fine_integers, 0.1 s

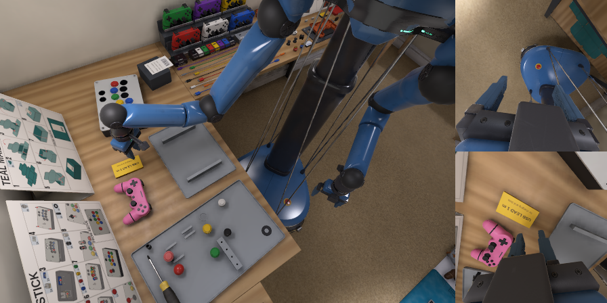R 444 -531 891, -1 0 -100, -100 -10 1, 30. L 180 216 722, 0 0 -100, 0 -100 0, 94. Base. Camera 709 -83 1734, -45 -15 -88, -45 89 8
44448,-53089,89107,23234,-21065,-99,2952,17971,21618,72158,-31411,-6,11,9400,0,0,0

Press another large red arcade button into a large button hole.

48255,-48164,89074,23173,-21195,20,2952,17956,21608,72166,-31417,-7,5,9400,-8,-9,0
